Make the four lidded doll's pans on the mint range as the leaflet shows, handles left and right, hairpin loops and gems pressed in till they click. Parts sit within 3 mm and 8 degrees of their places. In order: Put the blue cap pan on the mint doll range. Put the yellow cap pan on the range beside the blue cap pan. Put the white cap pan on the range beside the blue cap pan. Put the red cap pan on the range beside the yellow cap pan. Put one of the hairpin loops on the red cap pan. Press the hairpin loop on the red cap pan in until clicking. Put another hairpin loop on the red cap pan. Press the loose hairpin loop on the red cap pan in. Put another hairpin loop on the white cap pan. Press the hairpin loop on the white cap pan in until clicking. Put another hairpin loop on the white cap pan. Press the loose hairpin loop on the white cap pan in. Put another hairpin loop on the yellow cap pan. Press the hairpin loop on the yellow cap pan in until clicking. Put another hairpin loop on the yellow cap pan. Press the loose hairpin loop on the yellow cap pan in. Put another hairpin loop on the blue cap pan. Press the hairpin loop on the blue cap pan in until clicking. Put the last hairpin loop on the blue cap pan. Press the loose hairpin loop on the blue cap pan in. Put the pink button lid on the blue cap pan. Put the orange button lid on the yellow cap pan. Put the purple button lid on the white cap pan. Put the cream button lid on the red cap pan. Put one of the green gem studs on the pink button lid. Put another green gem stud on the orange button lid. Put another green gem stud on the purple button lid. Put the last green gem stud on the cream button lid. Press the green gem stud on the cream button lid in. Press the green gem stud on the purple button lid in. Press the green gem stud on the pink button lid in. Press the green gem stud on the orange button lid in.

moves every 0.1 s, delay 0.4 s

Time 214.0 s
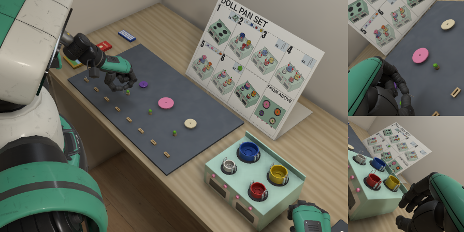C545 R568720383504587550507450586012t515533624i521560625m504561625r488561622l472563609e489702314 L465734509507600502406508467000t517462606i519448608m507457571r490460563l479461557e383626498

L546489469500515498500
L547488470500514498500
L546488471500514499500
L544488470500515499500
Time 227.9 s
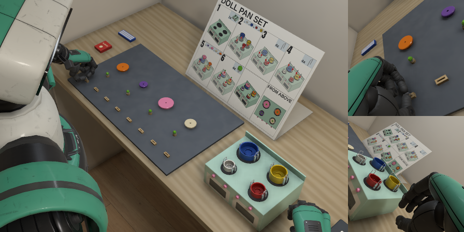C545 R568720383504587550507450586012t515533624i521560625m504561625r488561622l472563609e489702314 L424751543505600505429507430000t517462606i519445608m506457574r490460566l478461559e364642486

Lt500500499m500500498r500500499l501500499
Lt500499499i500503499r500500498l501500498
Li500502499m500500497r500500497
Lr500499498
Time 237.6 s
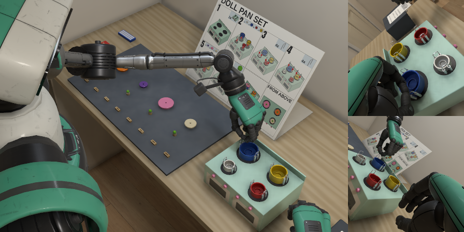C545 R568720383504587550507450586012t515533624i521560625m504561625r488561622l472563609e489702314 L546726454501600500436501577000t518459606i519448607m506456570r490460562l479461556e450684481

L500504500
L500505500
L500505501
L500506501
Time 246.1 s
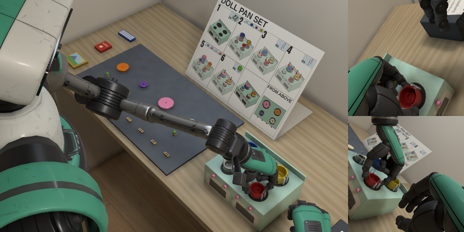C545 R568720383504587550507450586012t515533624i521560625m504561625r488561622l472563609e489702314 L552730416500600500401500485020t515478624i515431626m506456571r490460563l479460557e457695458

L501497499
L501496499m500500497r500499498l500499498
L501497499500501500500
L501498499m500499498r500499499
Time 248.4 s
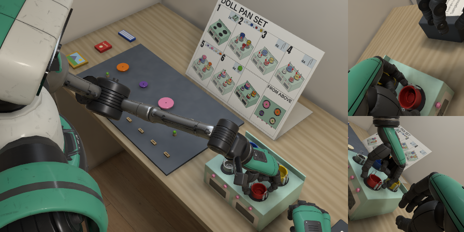C545 R568720383504587550507450586012t515533624i521560625m504561625r488561622l472563609e489702314 L553731416500600500401500487030t515484625i515423626m507456568r490459559l478459553e458695458

Lr500500502l500500501
L500499500r500500502
L500493500
L499485501
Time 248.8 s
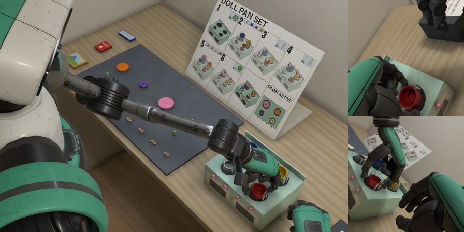C545 R568720383504587550507450586012t515533624i521560625m504561625r488561622l472563609e489702314 L553731416500600500401500487029t515484625i515423626m506456573r490460564l479461559e458695458

L497476504
L495470509e502492511
L488477520500499501500e494494519
L482488531t500502500i500498500
L476496540t500507500i500492500
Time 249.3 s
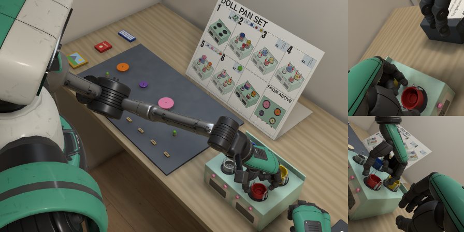C545 R568720383504587550507450586012t515533624i521560625m504561625r488561622l472563609e489702314 L553728416500600500401500487029t515484625i515423626m506456574r490460566l479461559e458694458

L473498544t500509500i500491500
L472500546500499500500
L472501546
L472502546
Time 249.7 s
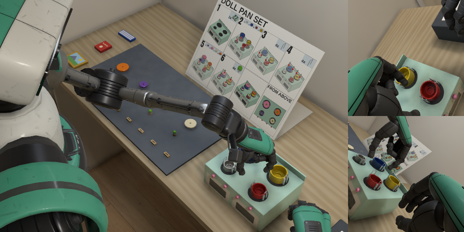C545 R568721383504587550507450586012t515533624i521560625m504561625r488561622l472563609e489702314 L548718424500600500401500486030t515484625i515422626m506456574r490460566l479461559e455692466

L472504546
L472508546500499500500
L472511546e458480525
L472514545
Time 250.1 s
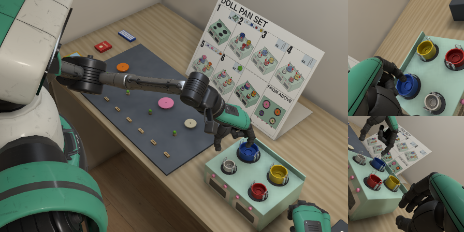C545 R568720383504587550507450586012t515533624i521560625m504561625r488561622l472563609e489702314 L535718446500600500401500485043t515493625i515414626m506456574r490460566l479461559e435691482

L473516544
L473518544500499501500
L473519544
L473519543500499500500
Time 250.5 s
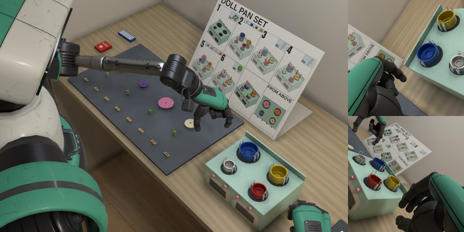C545 R568720383504587550507450586012t515533624i521560625m504561625r488561622l472563609e489702314 L524721463501600500401501484043t515493625i515414626m506456574r490460566l479461559e422686491

L473518544
L473518544500499500500
L473518543
L474517541500499500500
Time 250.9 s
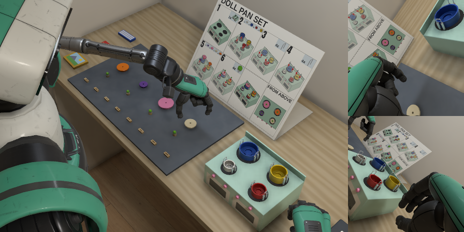C545 R568720383504587550507450586012t515533624i521560625m504561625r488561622l472563609e489702314 L513729482500600500401500484043t515493625i515414626m506456574r490460566l479461559e406674498

L477515537
L483511527
L490507517
L495503508
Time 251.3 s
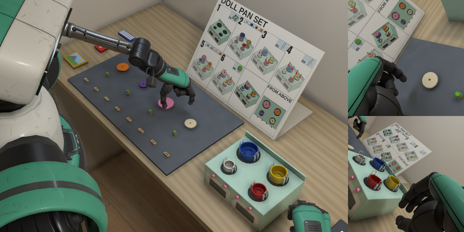C545 R568720383504587550507450586012t515533624i521560625m504561625r488561622l472563609e489702314 L500737503500600500401500483043t515493625i515414626m506456574r490460566l479461559e396657502

hold
hold
hold
L500503499
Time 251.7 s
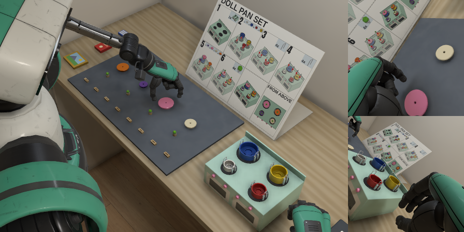C545 R568720383504587550507450586012t515533624i521560625m504561625r488561622l472563609e489702314 L494742513500600500402500483043t515493625i515414626m506456574r490460566l479461559e396653503

L499507499
L499512499
L499515500
L499513500
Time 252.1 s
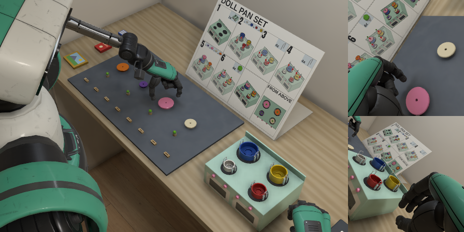C545 R568720383504587550507450586012t515533624i521560625m504561625r488561622l472563609e489702314 L493742513500600500402500483043t515493625i515414626m506456574r490460566l479461559e396654503

L500509500
hold
L500501499
hold
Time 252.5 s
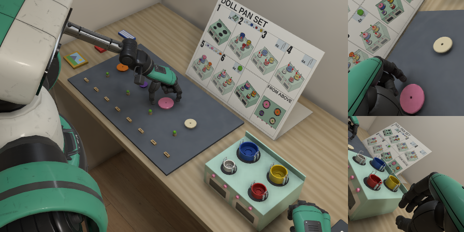C545 R568720383504587550507450586012t515533624i521560625m504561625r488561622l472563609e489702314 L493748513500600500402500483043t515493625i515414626m506456574r490460566l479461559e396659502

Lt500498500i500501500
Lt500496500i500503500
hold
Lt500497500i500503500
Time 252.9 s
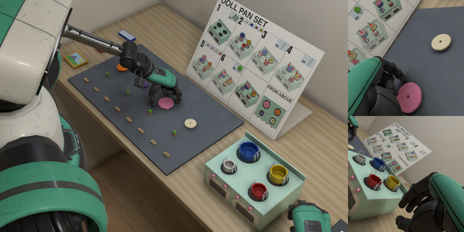C545 R568720383504587550507450586012t515533624i521560625m504561625r488561622l472563609e489702314 L493749513500600500402500483041t515492625i515415626m506456574r490460566l479461559e396660501

Lt500497500i500504500
Lt500497500
Lt500497500i500504500
Lt500497500i500505500
Lt500497500i500505500
Lt500496500i500506500
Lt500498500i500503500
Lt501494499i501507499m500500499r500500498l500500499
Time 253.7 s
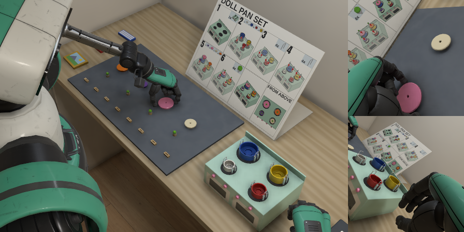C545 R568720383504587550507450586012t515533624i521560625m504561625r488561622l472563609e489702314 L493749513500600500402500483034t515487625i515420626m506456574r490460566l479461559e396660501

Lt501493499m500500497r500500497l501500497
Lt501491499i501509498
Lm500500497r500500497
Lm500500497r500500497l500500498
Lm500500497l500500498
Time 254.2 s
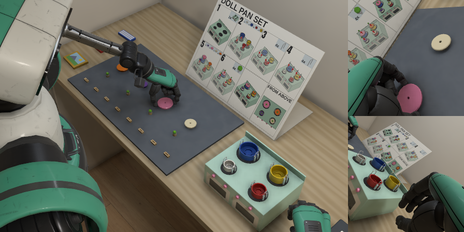C545 R568720383504587550507450586012t515533624i521560625m504561625r488561622l472563609e489702314 L493749513500600500402500483031t515486624i515424626m507456573r490460564l479461558e396660501

L500499500m500500497r500500497l500499498
L500495500
L501489499m500500497r500499498l500499498
L504479496
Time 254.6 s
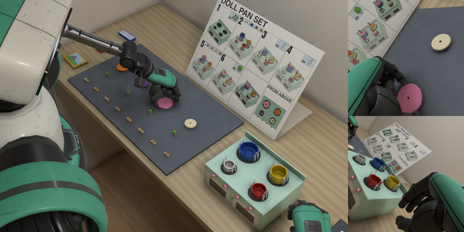C545 R568720383504587550507450586012t515533624i521560625m504561625r488561622l472563609e489702314 L493749513500600500402500483031t515486624i515424625m507456569r490460561l479461556e396660501

L509472491
L517474480m500499499r500499499l500499499
L525479471
L531482465
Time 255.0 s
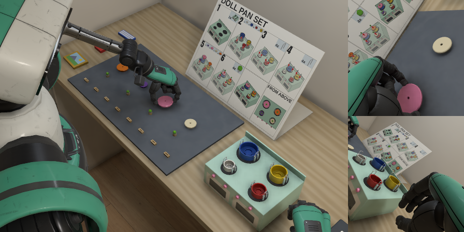C545 R568720383504587550507450586012t515533624i521560625m504561625r488561622l472563609e489702314 L493746513500600500402500482031t515486624i515424625m507456566r490460559l478460553e396658502

L534482462
L535482461
L535482461
L534482461
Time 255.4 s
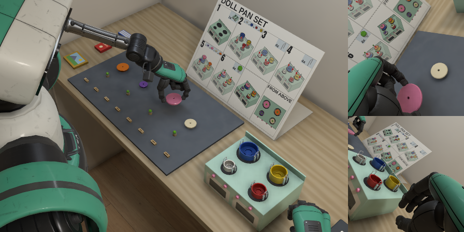C545 R568720383504587550507450586012t515533624i521560625m504561625r488561622l472563609e489702314 L502736503500600500402500482031t515486624i515425625m507455564r490459558l478459552e397658502

L534483461
L534483460
L534483460
L534485461
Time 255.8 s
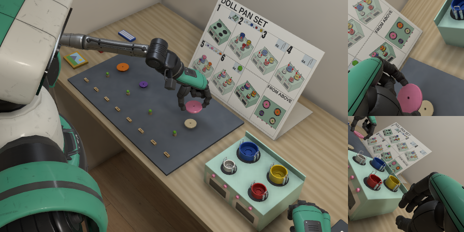C545 R568720383504587550507450586012t515533624i521560625m504561625r488561622l472563609e489702314 L518727485500600500402500482031t515486624i515425625m507455564r490459558l478458552e411678496

L535488460
L535492460e543507479
L534495461
L528499468
